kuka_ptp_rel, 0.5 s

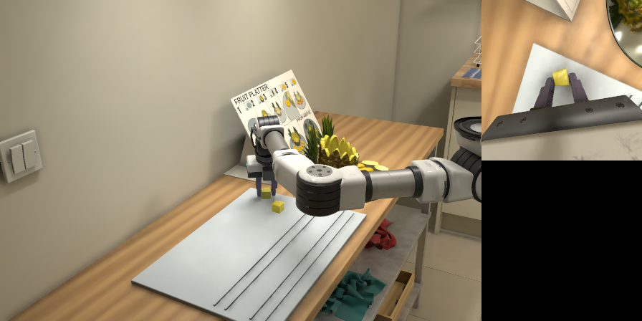R joints -47 90 88 97 89 77 4, 806 -61 36, 16 -21 -96, -81 -59 -1, 31. Torso joints 615. Base. Camera 128 1129 718, 50 -78 -39, -85 -52 -4

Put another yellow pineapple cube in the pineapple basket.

GRIP(22.4)
